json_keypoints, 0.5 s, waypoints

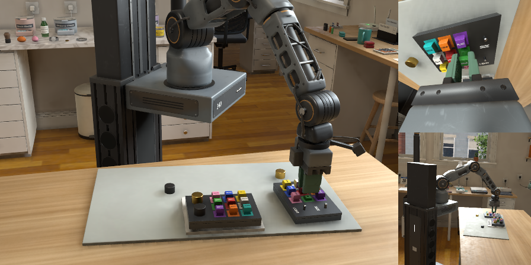R 504 -290 868, 0 0 -100, 54 -84 0, 17. Base. Camera 664 -1269 1392, -38 84 -38, 91 41 1
{"arm": {"points": [504.0, -290.2, 987.8, 494.0, -274.6, 867.8, 514.1, -305.9, 867.8]}, "base": [0.0, 0.0, 0.000]}

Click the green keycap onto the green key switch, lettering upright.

{"arm": {"points": [504.2, -290.2, 981.7, 498.4, -281.9, 861.7, 509.8, -298.6, 861.7]}}
